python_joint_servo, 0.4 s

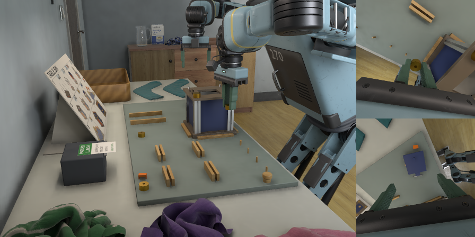R joints 147 73 -118 135 -82 85 -13, 356 -311 197, 1 0 -100, -96 29 0, 98. L joints 130 40 -109 132 91 -75 107, 361 149 147, 1 0 -100, 30 -96 0, 24. Torso joints 420. Base. Camera 705 1114 449, -17 -93 -32, -98 19 -2
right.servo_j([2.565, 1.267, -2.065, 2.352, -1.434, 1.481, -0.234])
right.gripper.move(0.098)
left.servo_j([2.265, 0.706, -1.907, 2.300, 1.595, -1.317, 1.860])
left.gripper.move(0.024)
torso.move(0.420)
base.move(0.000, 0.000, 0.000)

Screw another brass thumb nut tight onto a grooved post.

right.servo_j([2.564, 1.267, -2.066, 2.352, -1.435, 1.480, -0.234])
left.servo_j([2.366, 0.499, -1.800, 2.276, 1.775, -1.336, 2.567])
left.gripper.move(0.015)
